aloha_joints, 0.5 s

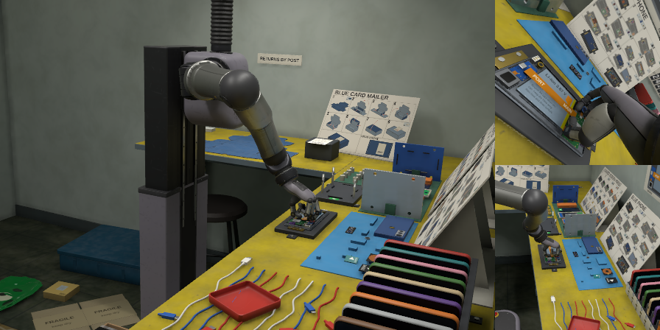R joints 98 44 37 132 17 68 -58, 384 -118 20, 2 -3 -100, 100 -7 2, 7, tips 14 25 91, 15 52 91, 6 37 56, -8 35 51. Torso joints 808. Base. Camera 831 -1435 515, -42 88 -24, 90 44 4
[1.707, 0.762, 0.640, 2.301, 0.304, 1.186, -1.021, 0.09, 0.014, 0.025, 0.091, 0.015, 0.052, 0.091, 0.006, 0.037, 0.056, -0.008, 0.035, 0.051, 0.808, 0.000, 0.000, 0.000]

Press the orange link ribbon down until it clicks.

[1.704, 0.690, 0.700, 2.308, 0.383, 1.224, -1.000, 0.01, 0.014, 0.030, 0.091, 0.016, 0.044, 0.092, 0.006, 0.037, 0.063, -0.008, 0.034, 0.056, 0.808, 0.000, 0.000, 0.000]
